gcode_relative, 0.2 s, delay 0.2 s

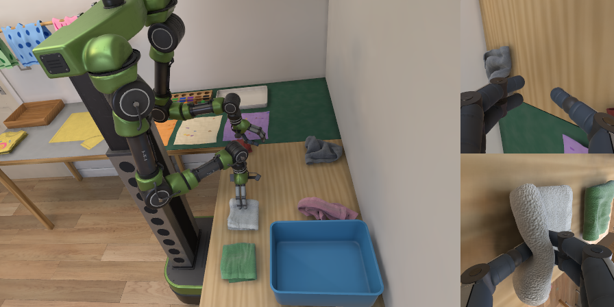R 312 -139 43, 0 -65 -76, 0 -76 65, 7, tips 0 -11 143, 12 13 146, -12 12 146. L 380 185 111, 68 -15 -72, -70 15 -69, 30, tips 0 24 146, 12 -23 147, -12 -24 147. Base. Camera 508 -933 1062, -18 73 -66, 98 9 -17

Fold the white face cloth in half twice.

T1 G91 G1 X0.0 Y-0.3 Z-0.1 A-0.3 B0.1 C0.0 S0.0
T2 G91 G1 X0.0 Y0.0 Z0.0 A0.0 B0.0 C0.0 S30.7
